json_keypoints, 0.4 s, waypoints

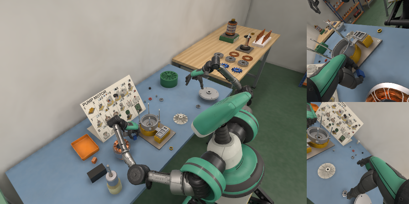R 468 -331 262, 0 -1 -100, 98 17 0, 95, tips 15 -9 124, 24 101 126, 6 102 126, -10 40 66, -21 39 60. L 611 129 47, -1 0 -100, 29 96 0, 8, tips 15 -31 124, 15 -63 126, 6 -45 63, -10 -43 56, -22 -42 51. Base. Camera -24 635 1056, 50 -55 -66, -76 -65 -3
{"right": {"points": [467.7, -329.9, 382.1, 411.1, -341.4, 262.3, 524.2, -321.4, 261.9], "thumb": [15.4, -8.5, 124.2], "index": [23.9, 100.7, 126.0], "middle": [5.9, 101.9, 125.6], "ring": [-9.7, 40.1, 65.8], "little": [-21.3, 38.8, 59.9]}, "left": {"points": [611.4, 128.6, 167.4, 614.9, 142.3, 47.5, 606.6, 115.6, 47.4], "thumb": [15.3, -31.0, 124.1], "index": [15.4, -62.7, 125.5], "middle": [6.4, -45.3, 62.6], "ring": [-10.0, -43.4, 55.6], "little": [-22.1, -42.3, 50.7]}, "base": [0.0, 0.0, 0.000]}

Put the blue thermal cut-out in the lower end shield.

{"right": {"points": [468.2, -329.9, 382.5, 411.8, -341.3, 262.7, 524.4, -321.4, 262.4], "thumb": [15.2, -8.2, 124.5], "index": [24.0, 101.7, 125.9], "ring": [-9.8, 40.0, 65.7], "little": [-21.1, 38.9, 60.0]}, "left": {"points": [611.9, 128.8, 313.8, 614.3, 138.4, 193.8, 608.5, 119.3, 193.8], "thumb": [16.3, -45.0, 119.8], "index": [17.4, -49.5, 121.1], "middle": [6.4, -44.5, 63.1], "ring": [-10.1, -43.7, 55.5], "little": [-21.7, -42.3, 50.6]}, "base": [0.0, -0.1, 0.000]}
